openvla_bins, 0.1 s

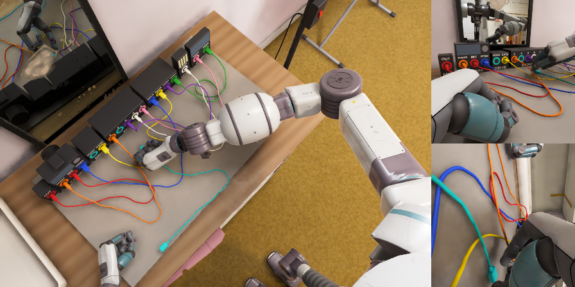R -252 21 1102, -58 -27 77, -66 70 -26, 15, tips 21 33 153, 23 83 155, 8 54 93. L -284 322 1039, 32 -25 91, 60 80 1, 0, tips 47 -78 126, 30 -53 81, 8 -50 80. Base. Camera 1095, 0 -31 -95

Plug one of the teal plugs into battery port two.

128 129 131 128 128 128 33 128 128 128 128 128 128 128 128 128 128 128 128 128 128 128 0 128 128 128 128 128 128 128 128 128 128 128 128
